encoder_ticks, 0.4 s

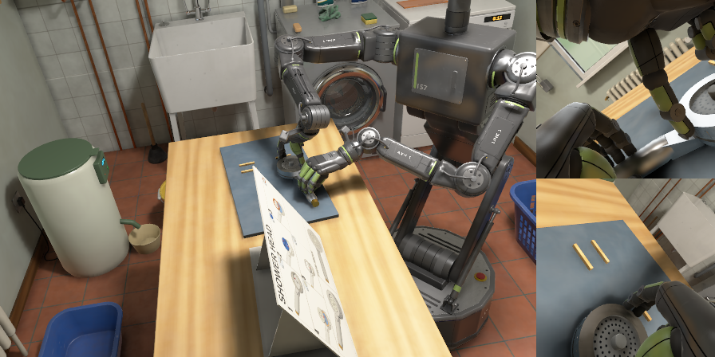R joints 98 40 -111 102 79 -108 160, 450 -282 910, 1 -1 -100, -16 -99 1, 88, tips 14 -5 124, 23 98 125, 6 98 125, -10 43 56, -22 42 51. L joints 45 1 -68 94 -6 -61 53, 508 -171 897, 43 -24 -87, -76 42 -49, 19, tips 15 -28 124, 21 -62 125, 3 -62 125, -12 -61 122, -27 -58 110. Torso joints 407. Base. Camera 1352 601 1766, -54 -60 -58, -69 72 -10
3159,2500,780,3206,2951,822,3866,88,14,-5,124,23,98,125,6,98,125,-10,43,56,-22,42,51,2558,2062,1270,3113,1977,1355,2655,19,15,-28,124,21,-62,125,3,-62,125,-12,-61,122,-27,-58,110,407,0,0,2048

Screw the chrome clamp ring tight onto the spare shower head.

3170,2485,760,3177,2992,828,3905,73,17,10,125,23,90,126,7,94,125,-10,43,56,-22,42,51,2555,2062,1268,3109,1976,1358,2657,4,18,-54,114,21,-44,119,4,-52,120,-12,-57,121,-27,-58,110,407,0,0,2048
